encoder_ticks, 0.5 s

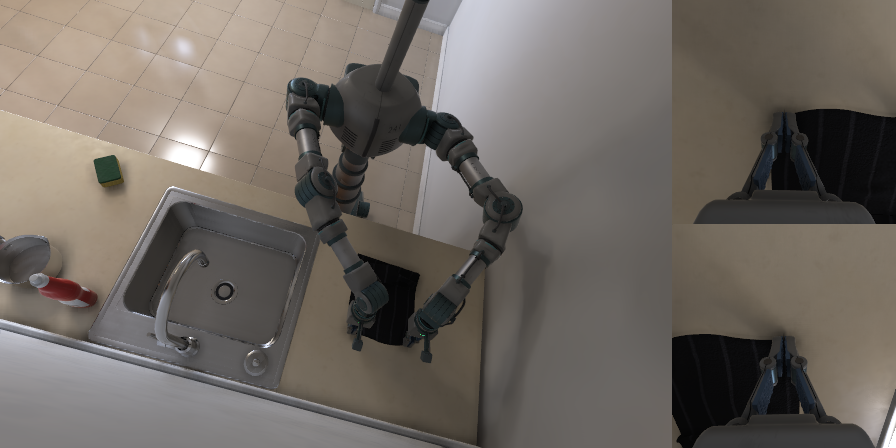R joints 101 -12 -118 35 -71 69 -132, 671 58 18, 24 1 -97, -5 -100 -2, 2. L joints 109 29 -123 69 102 -58 33, 680 236 21, 30 -1 -96, -7 -100 -1, 1. Torso joints 331. Base. Camera 841 -152 1076, -43 10 -90, -14 98 17
3193,1915,710,2443,1236,2838,541,2,3291,2381,653,2835,3214,1386,2420,1,331,0,0,2048

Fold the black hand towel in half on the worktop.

3350,2074,748,2748,1218,2756,709,0,3430,2365,626,2929,3155,1314,2489,0,332,0,0,2048
